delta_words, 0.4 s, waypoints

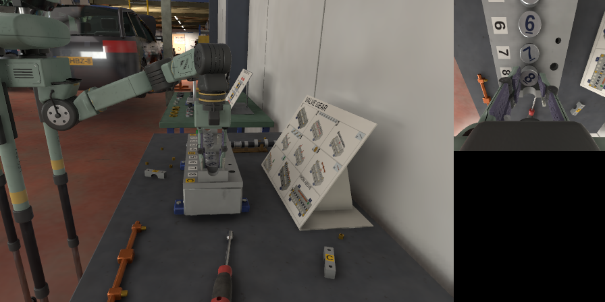R -32 271 704, 0 100 0, 100 0 10, 33. Base. Camera 418, 1 33 94, 100 -2 0

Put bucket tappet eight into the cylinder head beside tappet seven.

R down 14 close 6 B500500500
